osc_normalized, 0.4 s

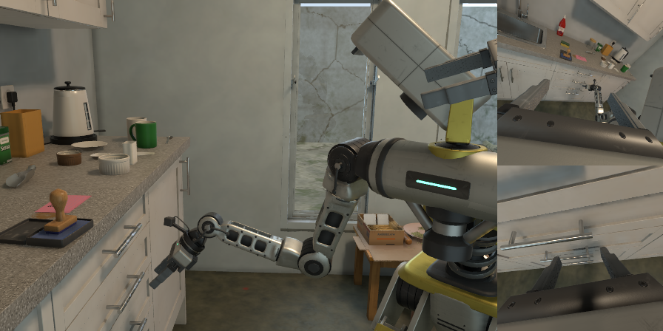R 318 -647 42, 54 -45 -71, -64 -77 0, 73. L 297 66 585, 34 -88 -32, -87 -42 24, 110. Camera 896 352 613, -66 -72 -22, -74 67 1

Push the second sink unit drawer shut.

[-0.316, 0.314, 0.127, 0.118, 0.134, -0.003, -1.00, 0.000, 0.000, 0.000, 0.000, 0.000, 0.000, -1.00]
